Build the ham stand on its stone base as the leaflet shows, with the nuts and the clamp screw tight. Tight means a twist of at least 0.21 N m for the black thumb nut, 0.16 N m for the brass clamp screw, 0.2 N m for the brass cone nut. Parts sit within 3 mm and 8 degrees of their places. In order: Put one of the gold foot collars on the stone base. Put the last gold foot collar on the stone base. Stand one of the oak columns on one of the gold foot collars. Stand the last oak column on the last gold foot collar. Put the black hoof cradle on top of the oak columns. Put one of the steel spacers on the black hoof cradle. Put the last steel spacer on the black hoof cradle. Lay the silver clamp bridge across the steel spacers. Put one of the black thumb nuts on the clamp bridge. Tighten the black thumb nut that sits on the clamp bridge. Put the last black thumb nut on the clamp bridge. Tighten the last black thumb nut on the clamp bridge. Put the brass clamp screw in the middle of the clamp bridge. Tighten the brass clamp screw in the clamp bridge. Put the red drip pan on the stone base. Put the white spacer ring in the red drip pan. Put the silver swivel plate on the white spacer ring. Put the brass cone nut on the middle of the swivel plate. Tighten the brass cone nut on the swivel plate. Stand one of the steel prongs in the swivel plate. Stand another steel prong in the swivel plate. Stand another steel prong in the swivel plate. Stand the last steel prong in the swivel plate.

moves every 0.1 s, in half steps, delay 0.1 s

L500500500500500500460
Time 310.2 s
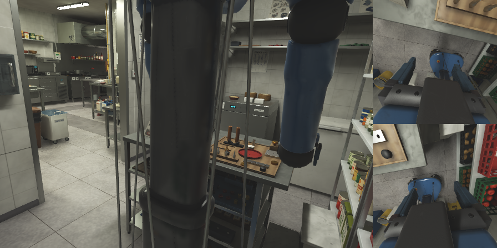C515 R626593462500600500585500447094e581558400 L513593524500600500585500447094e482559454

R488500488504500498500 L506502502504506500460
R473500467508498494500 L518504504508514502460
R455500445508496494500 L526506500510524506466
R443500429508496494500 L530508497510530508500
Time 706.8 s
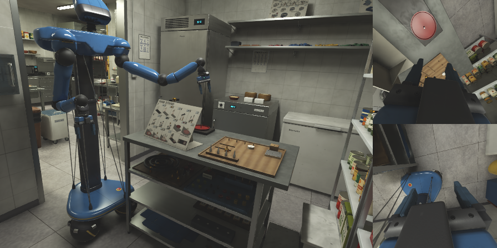C515 R342618579512599491445499417094e274577635 L539548665525597496596476515058e455528680

B514443519
B515439521
B516437522
B517435522
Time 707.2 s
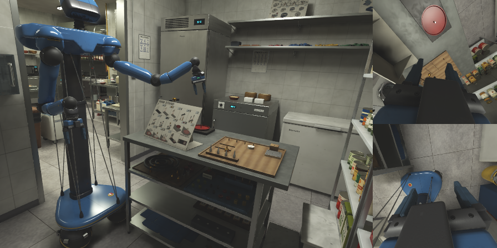C515 R336618556512599492450499414094e265577608 L528548654526597498595475520058e444528665

B517435521
B516436521
B515440520
B514444519
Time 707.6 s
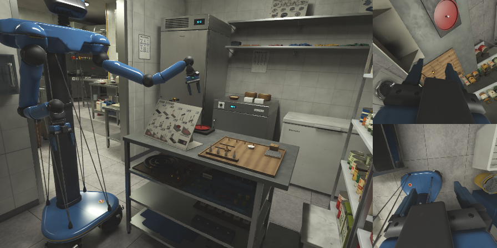C515 R331619529513599493456499410094e258577578 L517548639526597500593475526058e432528646

B513450517
B510458515
B508466512
B506474509
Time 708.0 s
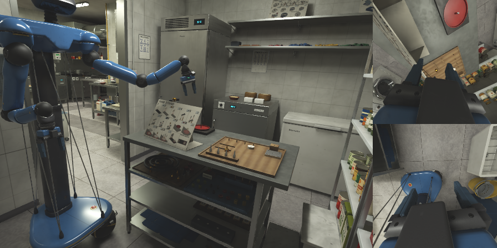C515 R329619510513599494460499408094e253577553 L509548629526597501592475531058e424528630

B504483505
B502493502
B502498501
B503499501
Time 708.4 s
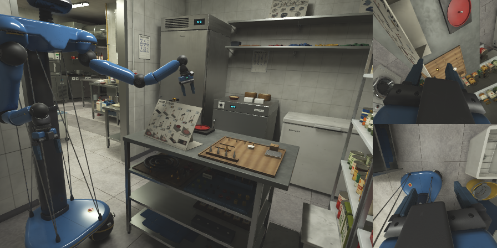C515 R329619505513599494461499408094e252577545 L507548626526597501591475532058e421528625

B504498502
B506498502
B509496503
B512495503
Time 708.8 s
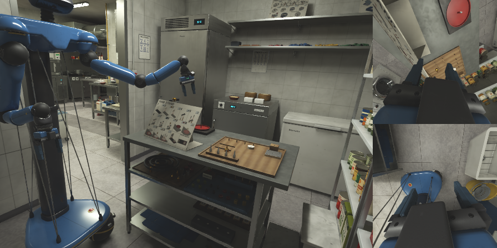C515 R331618504513599493462499408094e253577543 L508548627526597501591475533058e422528624

B513495504
B515495505
B517493506
B519492507
